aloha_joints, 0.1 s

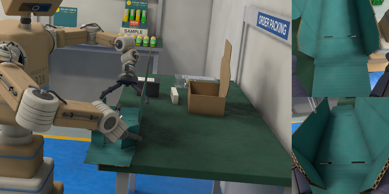R joints 76 56 -88 103 -30 34 151, 386 -123 819, -4 91 -41, 99 -2 -14, 126, tips 0 -90 136, 0 89 137. L joints 98 63 -98 102 -52 37 139, 394 229 836, -2 -74 -67, -100 3 0, 126, tips 0 97 130, 0 -97 132. Torso joints 352. Base. Camera 489 -1576 1347, 0 97 -26, 100 2 8
[1.711, 1.105, -1.702, 1.781, -0.900, 0.641, 2.423, 1.00, 0.000, 0.097, 0.130, 0.000, -0.097, 0.132, 1.320, 0.983, -1.535, 1.796, -0.529, 0.597, 2.643, 1.00, 0.000, -0.090, 0.136, 0.000, 0.089, 0.137, 0.352, 0.000, 0.000, 0.000]

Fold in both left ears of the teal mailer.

[1.523, 1.107, -1.688, 1.735, -0.695, 0.685, 2.387, 1.00, 0.000, 0.094, 0.133, 0.000, -0.094, 0.134, 1.320, 0.983, -1.535, 1.796, -0.529, 0.597, 2.643, 1.00, 0.000, -0.089, 0.136, 0.000, 0.088, 0.137, 0.352, 0.000, 0.000, 0.000]
